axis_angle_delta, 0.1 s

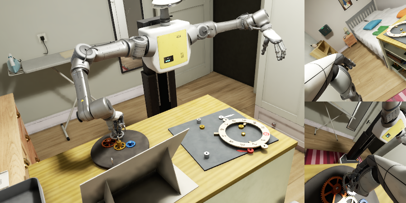R 445 -563 59, 0 1 -100, -72 69 0, 10, tips 16 36 134, 26 63 136, 6 62 135, -11 46 61. L 520 416 212, 0 0 -100, -100 0 0, 104, tips 9 10 133, 25 -112 135, 7 -113 135, -11 -113 131. Base. Camera 1458 -836 762, -79 38 -48, 48 87 -11

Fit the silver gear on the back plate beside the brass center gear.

right position: 0.1 0.0 0.0; gripper: 0.0; thumb: 0.0 1.0 -0.3; index: -0.1 -0.5 -0.2; middle: 0.0 -0.4 -0.2; ring: 0.0 -0.1 0.0
left position: 0.0 0.0 0.0
base: 0.0 0.0 0.0
